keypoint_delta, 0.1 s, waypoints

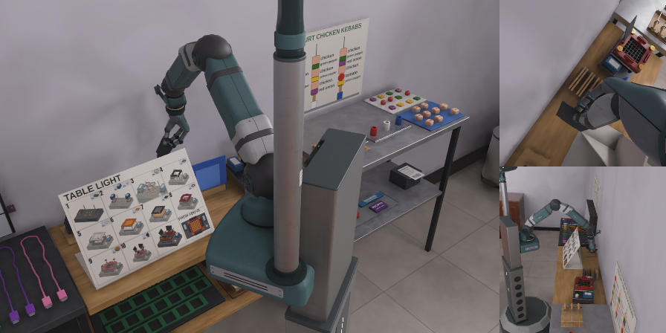R -318 805 1418, -59 79 -18, 67 60 44, 0, tips 15 40 124, 23 53 125, 6 53 125. Base. Camera 1033, -2 54 84, 100 3 0

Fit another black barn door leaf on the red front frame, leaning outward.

R553500538501503503502503503t502513494i498492497m500494497 B500500499
